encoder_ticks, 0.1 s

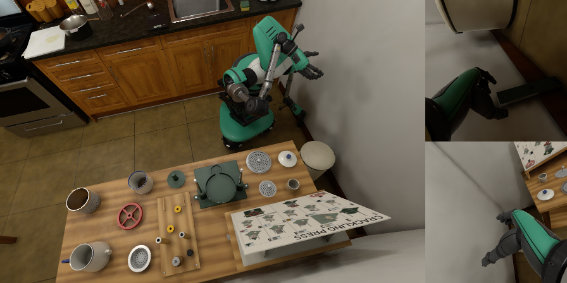R joints 132 10 -38 117 60 -115 149, 451 73 1102, 37 86 -37, 84 -47 -27, 96, tips 15 -12 123, 21 106 124, 4 106 125, -13 107 122, -28 104 102. L joints 0 43 -42 65 -84 -55 97, 266 491 227, 25 76 -59, -95 32 0, 49, tips 15 -1 124, 15 -87 125, 6 -43 75, -10 -40 66, -22 -39 60. Torso joints 17. Base. Camera 911 -718 1762, -47 18 -86, 49 87 -9
3551,2159,1617,3378,2730,734,3743,96,15,-12,123,21,106,124,4,106,125,-13,107,122,-28,104,102,2053,2540,1571,2783,1087,1427,3146,49,15,-1,124,15,-87,125,6,-43,75,-10,-40,66,-22,-39,60,17,0,0,2048

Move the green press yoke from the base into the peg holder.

3550,2159,1617,3378,2730,734,3743,96,15,-12,123,21,106,124,4,106,125,-13,107,122,-28,104,102,2070,2538,1565,2748,1074,1437,3176,37,15,-11,124,15,-83,125,6,-43,74,-10,-40,66,-21,-39,61,17,0,0,2048
